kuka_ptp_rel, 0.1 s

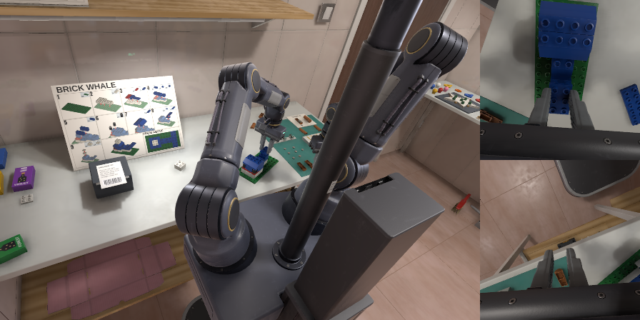R joints -12 -1 -42 141 -33 34 16, 231 -329 922, 0 0 -100, 32 95 0, 17. L joints -43 74 9 61 -26 62 -1, 425 -224 881, 0 0 -100, 90 44 0, 25. Torso joints 538. Base. Camera -280 375 1551, 64 -44 -63, -47 -87 13

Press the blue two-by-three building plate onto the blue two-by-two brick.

L: PTP_REL {A1 0.06, A2 0.33, A3 -0.05, A4 -0.23, A5 -0.03, A6 -0.12, A7 -0.06}
L: GRIP(11.5)
